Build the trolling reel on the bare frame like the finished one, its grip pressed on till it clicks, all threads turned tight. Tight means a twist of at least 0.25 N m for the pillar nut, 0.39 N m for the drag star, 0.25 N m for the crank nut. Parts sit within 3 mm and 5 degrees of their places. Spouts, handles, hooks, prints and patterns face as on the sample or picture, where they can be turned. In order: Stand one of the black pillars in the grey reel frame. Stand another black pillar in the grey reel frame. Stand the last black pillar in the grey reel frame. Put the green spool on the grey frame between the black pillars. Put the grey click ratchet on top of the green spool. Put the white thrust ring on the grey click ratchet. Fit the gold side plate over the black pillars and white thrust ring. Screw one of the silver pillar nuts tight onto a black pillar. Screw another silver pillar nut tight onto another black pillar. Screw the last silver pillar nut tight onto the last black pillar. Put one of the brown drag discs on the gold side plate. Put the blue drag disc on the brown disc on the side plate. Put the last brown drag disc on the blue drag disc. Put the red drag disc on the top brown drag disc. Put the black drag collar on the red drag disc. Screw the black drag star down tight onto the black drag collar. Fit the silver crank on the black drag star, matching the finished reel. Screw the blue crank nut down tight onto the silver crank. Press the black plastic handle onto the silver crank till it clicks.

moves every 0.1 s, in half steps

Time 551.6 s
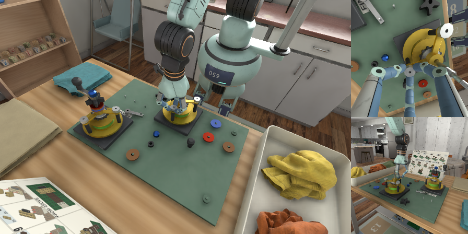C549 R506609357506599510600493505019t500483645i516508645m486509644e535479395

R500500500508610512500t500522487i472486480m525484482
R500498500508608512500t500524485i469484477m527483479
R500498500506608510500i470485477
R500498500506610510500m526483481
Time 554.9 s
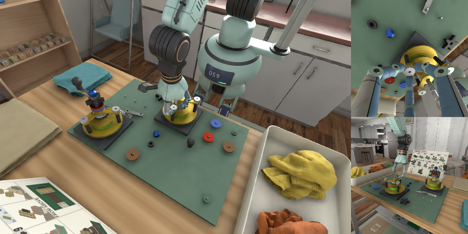C549 R505609357511598518538479590025t500480645i517511645m482511646e533482393

Rt500494501i505503501m495503500
Rt500494501i506503501
Rt500495501
Rt500497501i503501501m498501501
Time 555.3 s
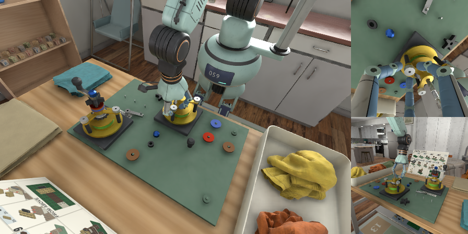C549 R505609357511598518538479590037t500474646i522514646m477513646e533482393

hold
R500500500498496500500
R500500500497472495500
R500500500494444490500
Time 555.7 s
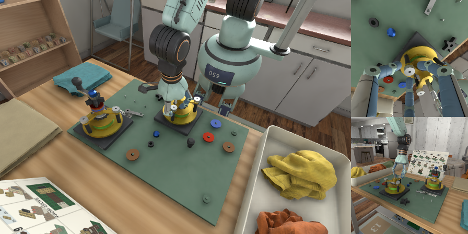C549 R505609357510598518529480593040t500472646i524514646m476514647e533482393

R500500500491418486500
R500500500490398481500
R500500500488388479500
R500500500488388479500
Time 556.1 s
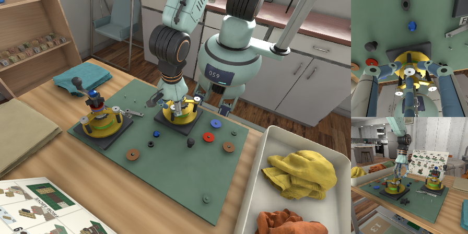C549 R506609357511598518458488590040t500472646i524514646m476514647e533482393

R500500500488390481500
R500500500488390481500
R500500500488390481500
R500500500488390481500
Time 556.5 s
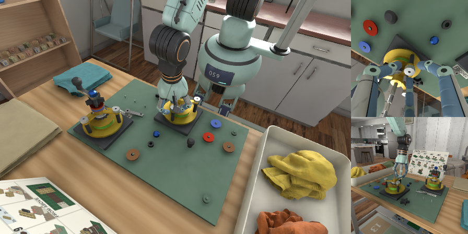C549 R506609357510598518404505529040t500472646i524514646m476514647e533482393

R500500500490388479500
R500500500490388481500
R500500500486386482500
R500500500483390486500t500505500i495497500m505497500
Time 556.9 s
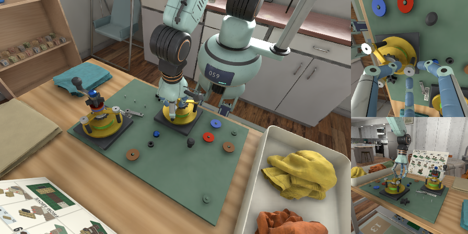C549 R505609357510598517417517447040t500472646i524514646m476514647e534482393

R502500502481406492500t500504500i496498499m504498499
R502500502484428496500t500513495i483490492m518490492
R500500500492458498500t500504500i496498500m504497500
R500504500t500503501m502499501
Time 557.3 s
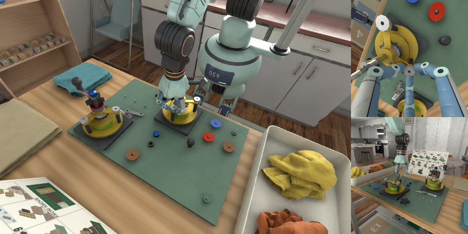C549 R506609357506599511457512410021t500481644i515509644m484509644e535479395

Rt500503500i496497499m505497499
R500502500500506500500t500517491i479488487m522488486
R500500500502528502500t500525484i469482475m531482475
R500500500503556507500t500518489i477487483m524486483
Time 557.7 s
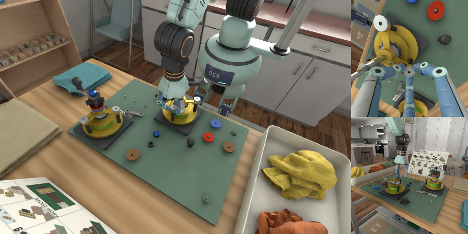C549 R506609357507599511450513415018t500482645i515508644m486509644e535480395

R500498500504584509500t500518489i476487483m523486483
R500498500506606512500t500519489i476487483m524485482
R500498500508612512500t500522487i473485480m528483479
R500498500508612512500t500525484i470483475m531482474
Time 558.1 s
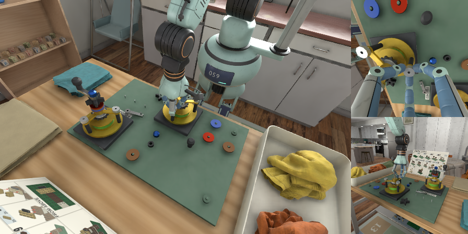C549 R505609357506599511405509471018t500482644i514508644m486508644e535480395

R500498500506612512500t500526483i468482473m532481471
R500498500506612512500i468482474m533481471
R500498500506612512500
R500496500508614512500t500525484
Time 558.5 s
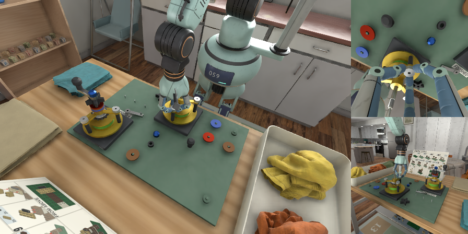C549 R506610357506599510415500553017t500483643i514509643m485509645e535479395

R500496500508614512500
R500498500508614512500
R500496500508614512500
R500496500508610510500t500524485i468481473m533479470
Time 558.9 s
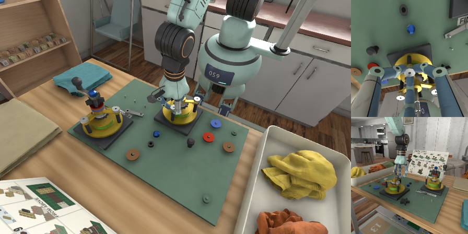C549 R506610357506599510474492596017t500484643i514509644m486510645e535479395

R500498500506594510500
R498496500505570507500t500518490i473486480m525482479
R498496500508542502500t500506497i489495495m509493495
R498494500511514496500t500499500i500501500m499500500
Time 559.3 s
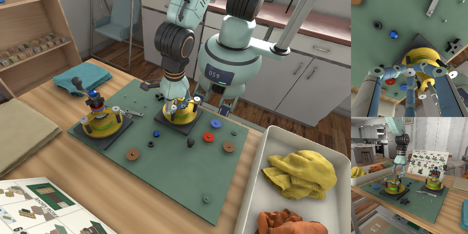C549 R506609357507599511538487592018t500484643i516508645m487511645e534480395

R498494500512502494500t500498500i501502500m498500500
R498496500510500494500i500501499
hold
R500500500
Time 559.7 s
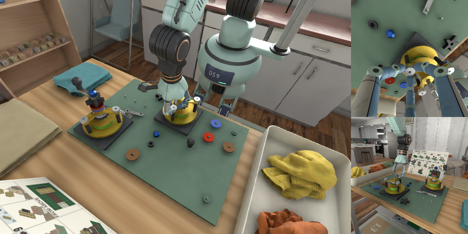C549 R505609357510598518538480590023t500481643i517509645m484512645e533482393

hold
hold
Rt500493502i506504501m493502500
Rt500489502i508506501m491503500
Rt500489503i508505502m490503501
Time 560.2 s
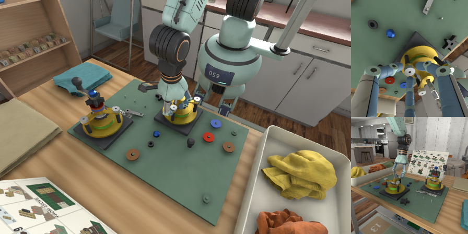C549 R505609357510598518538480590036t500474645i523513646m478514645e533482393

Rt500495502i504503501m495502501
hold
hold
R500500500498484498500
R500500500497458493500
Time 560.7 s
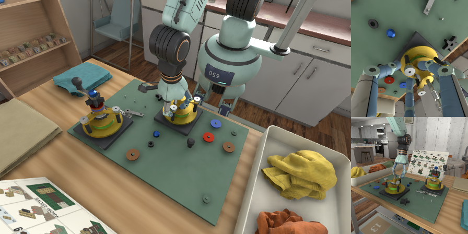C549 R505609357510598518533480592043t500471647i525515646m475515646e533482393

R500500500495430487500
R500500500490406481500
R500500500488394481500
R500500500488388481500
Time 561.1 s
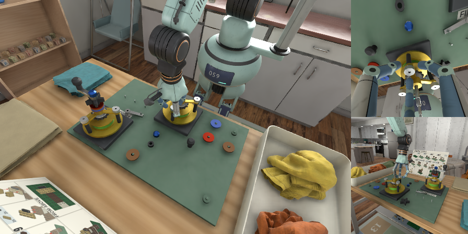C549 R505609357511598518467486593043t500471647i525515646m475515646e533482393

R500500500488388481500
R500500500488388479500
R500500500488388479500
R500500500488386479500
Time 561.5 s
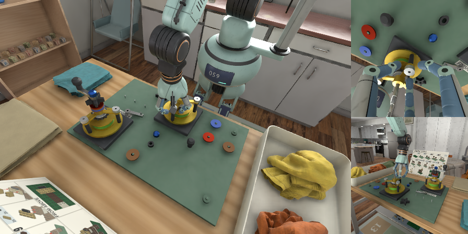C549 R505609357511598518408503538043t500471647i525515646m475515646e533482393

R500500500485386484500
R502500502480388489500
R502500502477396495500t500512500i490494500m509494500
R502500502477416501500
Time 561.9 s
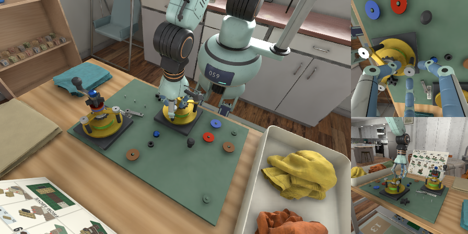C549 R505609357506599511411510455040t500473647i524514646m476514646e535479395

R502500502483444504500t500511500i490494500m510494500
R500500502493474503500i496497500m504498500
R500502500t500502499i499499500m501500500
R498502500500500500500t500509496i490494495m509495495
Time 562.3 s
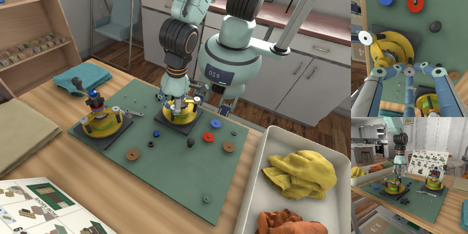C549 R506609357503600505426505433022t500481647i516510647m483510647e536477397

Rt500516492i482489489m518490490
Rt500518490i479488486m521488487
Rt500518490i479488486
Rt500518490i478488486m520488487
Rt500520489i476487484m522487485
Rt500521488i475486483m523486484
Rt500522488i474486482m523485484
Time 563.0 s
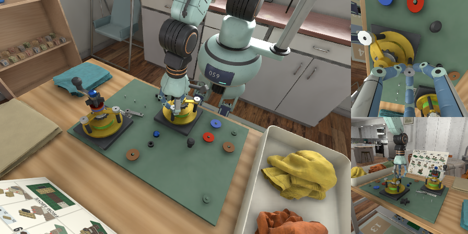C549 R506609357503600504425505434018t500483646i515508646m485509645e536477397

R500500500498508502500
R500500500493520505500
R500500502493532505500
R500500500495540503500
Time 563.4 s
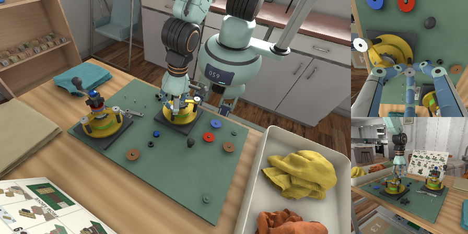C549 R506609357500600500415500447018t500483646i516506646m486511645e536476398

R500500500500544502500
R500500500500544500500i473489482m521481484
R500500500500540500500i471491482m520479484
R498500500500538500500i471493482m518478484
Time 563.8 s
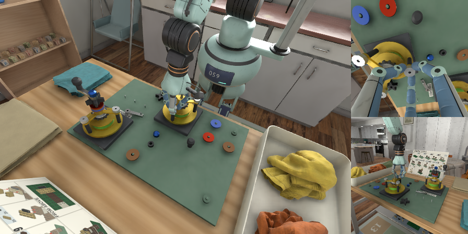C549 R506609357500600500403500477018t500483646i516504645m488513645e537476398

R500500500500538500500
R500498500500538500500t500520489i471494483m517477485
R500500500500538500500
R500500500498536500500i470495483m517476485
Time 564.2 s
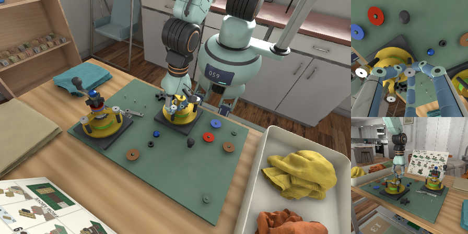C549 R506609357500600500400500504018t500483646i516504645m487512645e537476398

R500498500498536500500
R500500500500534500500t501520489i470496483m517475484
R500500500500532500500
R500500500500530500500
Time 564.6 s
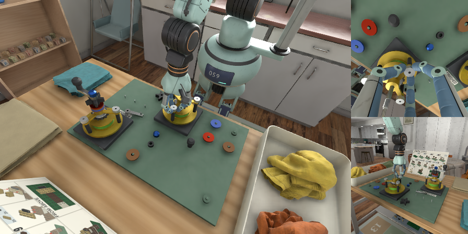C549 R506609357500600500403500526018t500483646i516506646m486511645e537476398

R500500500500528500500t501520490i470496483m516476485
R500500500500526500500
R500500500500520500500
hold
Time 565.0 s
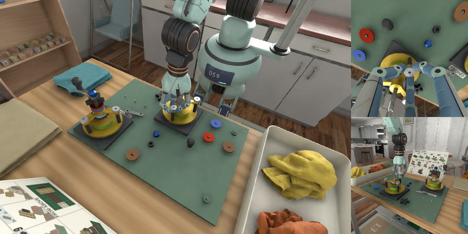C549 R506609357500600500410500543018t500484646i516506646m486510645e537476398

Rt501519490i471498484m515476485
Rt501518490
Rt501518491i471499485m514477486
Rt501518490
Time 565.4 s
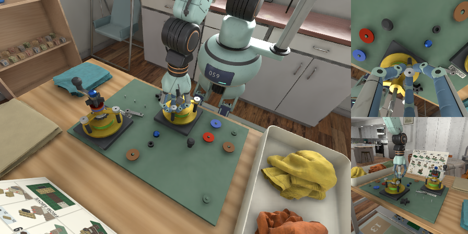C549 R506609357500600500410500543018t500483646i514509646m484508645e537476398

Rt501518491i473496485m516479486
Rt501518491i474494485
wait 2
Rt501509496i487496494m510491494
Rt500500499i499500500m501500500
Rt500498500i502501500m498501500
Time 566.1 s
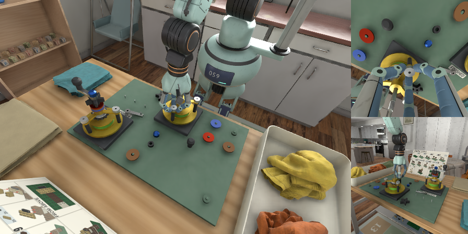C549 R506609357500600500410500543020t500483646i515510646m484508646e537476398

Rt500496500i503503500m496501500
Rt500494500i504504500m494502500
Rt500493500i505503500m495504500
Rt500496500i504501500m498503500
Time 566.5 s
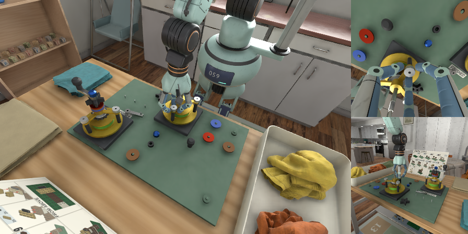C549 R506609357500600500410500544031t500477646i519513646m479510646e537476398

hold
Rm500501500
hold
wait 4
R500492500
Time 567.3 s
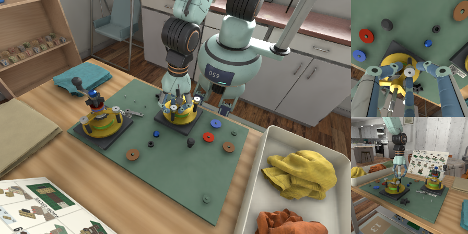C549 R506609357500600500410500544034t500475646i521513646m478513646e537476398

R500478500
R498470498
R493466494
R480476479t500488500i511506500m490506500
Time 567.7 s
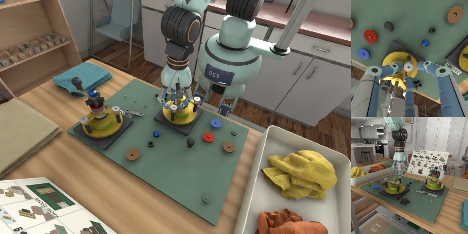C549 R505602356500600500410500544035t500475646i521513646m478513646e538473401

R460500458
R444522440
R435534432
R432540427
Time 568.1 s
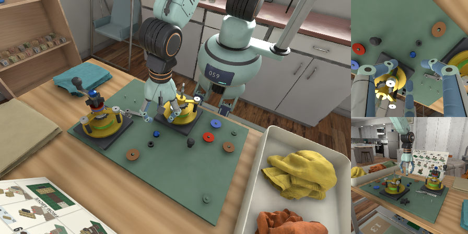C549 R492608343501600501410501544058t500463646i532519646m468518646e532482394

R432540427
R430542427
R432542427
R440542437
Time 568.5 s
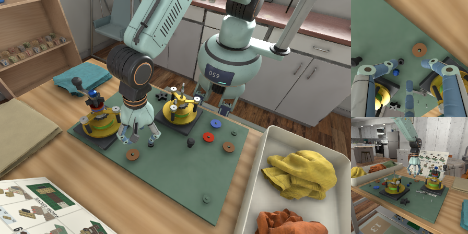C549 R478617327501600501410501544058t500463646i532519646m468518646e523501384

R453540453
R472536471
R490530488
R498520498
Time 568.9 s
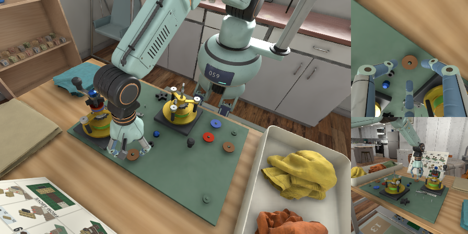C549 R473624322501600500410500544058t500463646i532519646m468518646e518514380

R500510500
hold
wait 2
R502506500
R502514498
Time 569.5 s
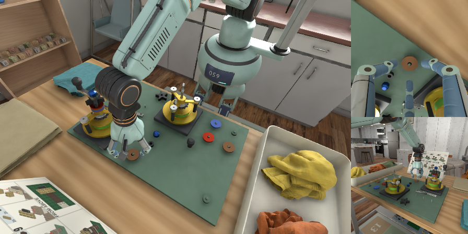C549 R473625322500600500410500544058t500463646i532519646m468518646e518515379

R500524498
R500530498t500504500i496498500m503498500
R500526500
R500516500t500504500i496497500
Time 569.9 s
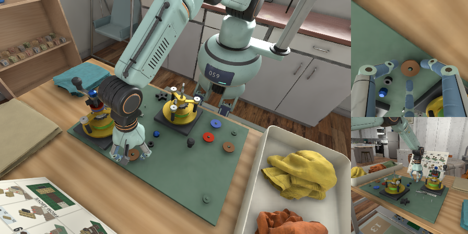C549 R473631322500600500410500544053t500466646i530518646m470517646e518519378

R500508500t500504500i496497500m503498500
Rt500504500m503498500
Rt500504500i496498500
Rt500504500i496498500m503498500
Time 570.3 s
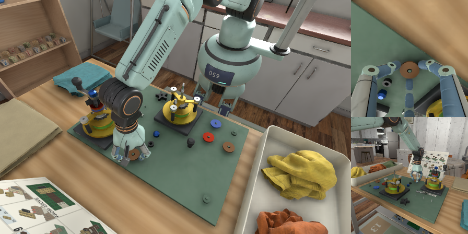C549 R473632322500600500410500544045t500470646i526515646m473515646e518519378

Rt500504500i496498500m503499500
Rt500499500i499499500m503499501
Rt500501500m501500500
Rt500505498i494496497m505497498
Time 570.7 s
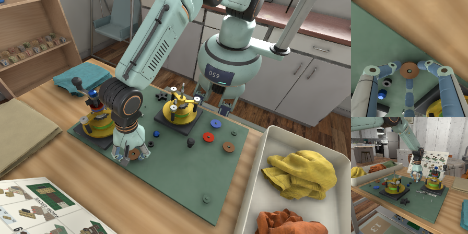C549 R473632322500600500410500544042t500471647i524515647m474515647e518519378

R500498500t500510497i488493495m510494496
R500488500t500512496i486492494m512493495
R502474502m512493495
R508452510i488492495
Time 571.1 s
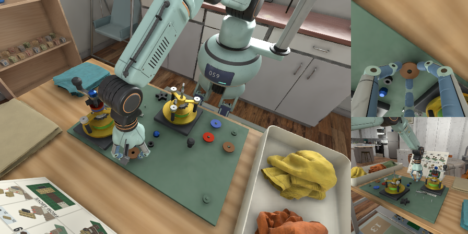C549 R473629322500600500410500544039t500473646i523514646m475514646e518517379

R516436520
R531432536
R544434551
R552438561
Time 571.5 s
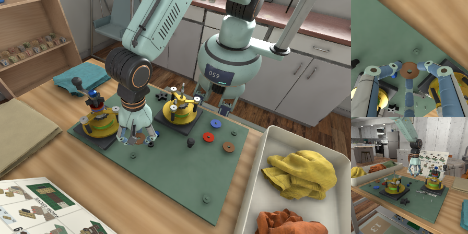C549 R478616328500600499410500544038t500473646i523514646m475514646e523500384

R555444566
R556446568
R557446566
R559446567
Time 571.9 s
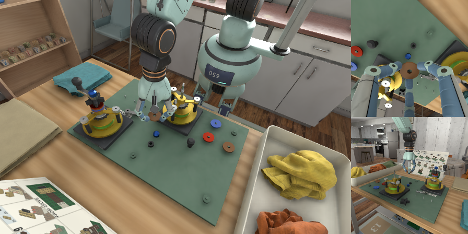C549 R491602344500600499410500544038t500473646i523514646m475514646e532481395

R558446569
R558446569
R556446568
R555450564
